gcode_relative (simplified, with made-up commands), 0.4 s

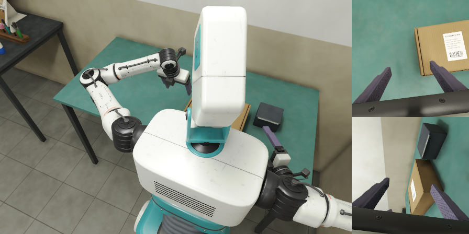R 395 -172 156, 83 52 -18, -20 -3 -98, 107. L 469 252 213, 38 -1 -93, -1 -100 1, 99. Base. Camera -290 -77 1018, 58 26 -77, 42 -91 1

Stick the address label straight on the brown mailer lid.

T1 G91 G1 X-5.1 Y-18.2 Z8.2 A0.0 B0.0 C0.0 S115.7
T2 G91 G1 X-4.9 Y44.1 Z12.1 A0.0 B0.0 C0.1 S113.7
